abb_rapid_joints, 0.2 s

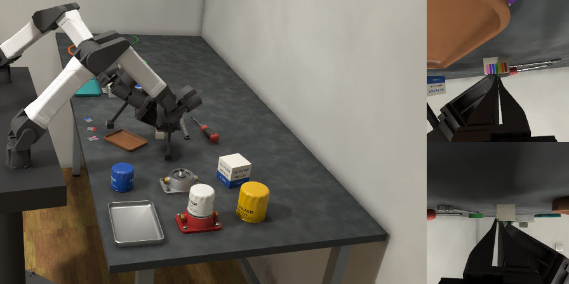R joints 7 43 93 13 36 -47, 534 -121 32, 20 84 -50, -96 28 9, 4. L joints 48 49 84 -7 118 18, 514 -99 40, 83 -21 -52, 26 97 1, 1. Camera -40 -1645 843, 40 80 -46, 91 -39 12
T_ROB_R: MoveAbsJ [7.0,43.3,92.7,12.8,35.6,-47.5], vmax, fine, tool0;
T_ROB_R: g_MoveTo 3.7;
T_ROB_L: MoveAbsJ [47.7,48.9,84.2,-7.2,117.9,17.9], vmax, fine, tool0;
T_ROB_L: g_MoveTo 0.9;

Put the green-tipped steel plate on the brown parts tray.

T_ROB_R: MoveAbsJ [7.0,43.3,92.7,12.8,35.5,-47.5], vmax, fine, tool0;
T_ROB_R: g_MoveTo 2.8;
T_ROB_L: MoveAbsJ [47.7,48.7,84.2,-6.8,117.8,18.0], vmax, fine, tool0;
T_ROB_L: g_MoveTo 0.1;
